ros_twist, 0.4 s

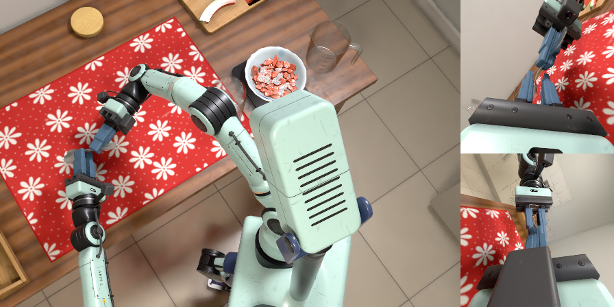R 448 -245 192, 34 94 -7, 30 -3 95, 1. L 477 -219 178, 33 -93 -15, -58 -7 -81, 19. Camera 128 215 1658, -1 -33 -94, -98 -19 8

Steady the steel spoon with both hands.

right_twist: {linear: {x: 0.000, y: 0.000, z: 0.000}, angular: {x: 0.00, y: 0.00, z: 0.00}}
right_gripper: {position: 0.000}
left_twist: {linear: {x: 0.002, y: -0.002, z: -0.001}, angular: {x: 0.00, y: 0.00, z: 0.00}}
left_gripper: {position: 0.000}
